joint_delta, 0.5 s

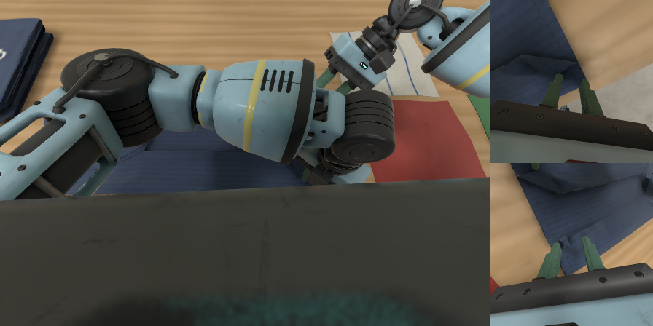R joints 87 47 -63 94 -75 84 -128, 490 -182 905, -21 55 -81, 23 83 51, 36. L joints 102 -13 -94 91 76 -89 60, 317 -159 853, 0 0 -100, -71 -71 0, 30. Torso joints 416. Base. Head -3 66. Camera 168 -3 1300, 41 -2 -91, -5 -100 0

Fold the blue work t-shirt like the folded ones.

R623419385468384558469500 L498500499499499501499500 B500500500
